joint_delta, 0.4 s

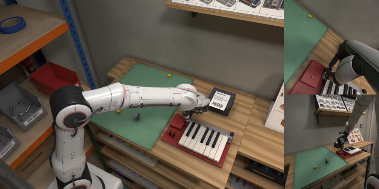R joints 36 10 108 22 40 -65, 577 -278 948, -3 -1 -100, 100 -8 -3, 7, tips 20 46 177, 22 86 178, 9 63 99, -14 58 88, -31 57 80. Torso joints 443. Base. Camera -86 -450 1801, 58 38 -71, 47 -88 -9

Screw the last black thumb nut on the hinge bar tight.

R500500500499500501493t483509499i516492499m500500500r500500500l501500500 B500500500
